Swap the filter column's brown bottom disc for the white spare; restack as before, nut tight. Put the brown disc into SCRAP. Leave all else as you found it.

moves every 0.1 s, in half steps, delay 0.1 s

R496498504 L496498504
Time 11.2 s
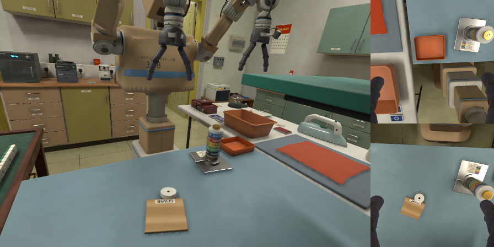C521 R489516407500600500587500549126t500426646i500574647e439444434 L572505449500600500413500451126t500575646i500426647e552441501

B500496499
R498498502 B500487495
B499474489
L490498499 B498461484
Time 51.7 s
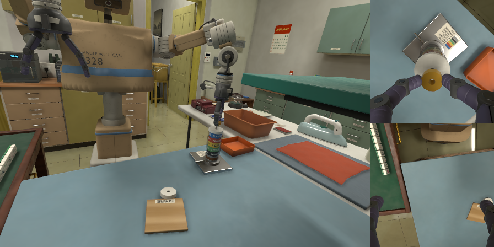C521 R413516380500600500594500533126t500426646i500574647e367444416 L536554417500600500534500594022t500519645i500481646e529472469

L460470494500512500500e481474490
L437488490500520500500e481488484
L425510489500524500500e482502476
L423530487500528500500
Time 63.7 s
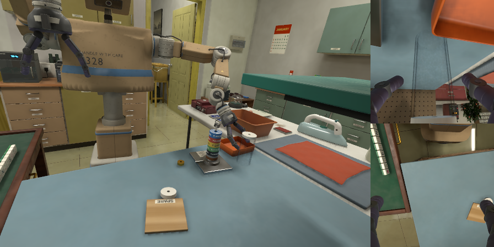C521 R413516380500600500594500534126t500426646i500574647e367444416 L568581429551571452569500573079t500548646i500453647e545497507

L426452540500516498500
L409474534500516498500
L396494523500516500500
L398508499500516502500
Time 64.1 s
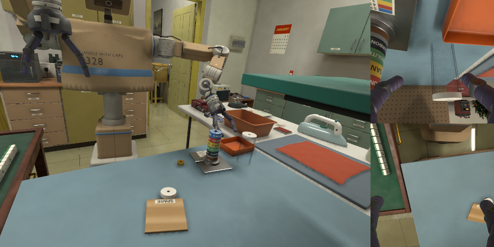C521 R412516380500600500594500533126t500426646i500574647e368444416 L551573436546571446576499565079t500548646i500453647e545495519

L408516476500516500500
L430524450500516500500e500510416
L454530432500514500500
L484534434
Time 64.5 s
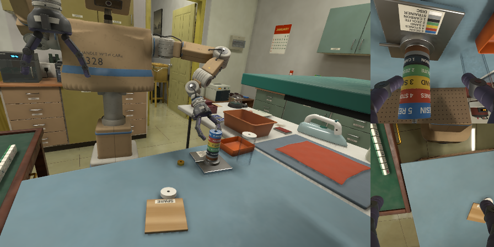C521 R412516380500600500594500533126t500426646i500574647e368444416 L535578429540571442583500556079t500548646i500453647e545497508

L503536448500504500500
L511530465
L510524479
L505512490
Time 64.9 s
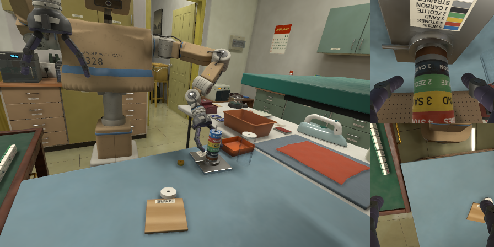C521 R413516380500600500594500534126t500426646i500574647e368444416 L535585419538571441584499554079t500548646i500453647e543501496

hold
hold
hold
Lt500488500i500512500
hold
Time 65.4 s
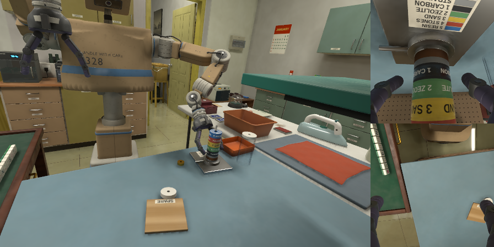C521 R412516380500600500594500533126t500426646i500574647e367444416 L536587418538571441584500553078t500548646i500453647e543502495

Lt500489500i500512500
Lt500489500i500512500
Lt500498500i500504500
Lt500487497i500520495
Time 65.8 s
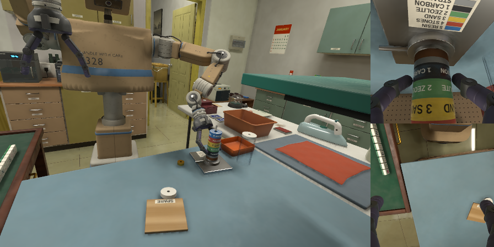C521 R412516380500600500594500533126t500426646i500574647e368444416 L536587418538571441585500553049t500533646i500467647e543502495

Lt500495500i500502500
Lt500499500i500502500
Lt500487497i500519495
Lt500475491i500537485
Lt500468487i500546477
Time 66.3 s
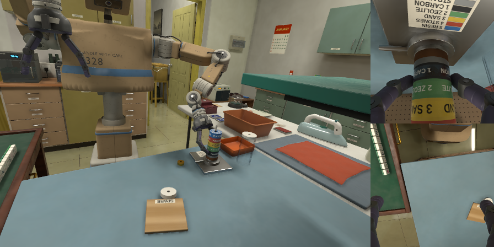C521 R412516380500600500594500533126t500426646i500574647e368444416 L536587418538571441584500553046t500531646i500469647e543502495

hold
L498490500t500468487i500546477
L498482500
L498466500
L498448500
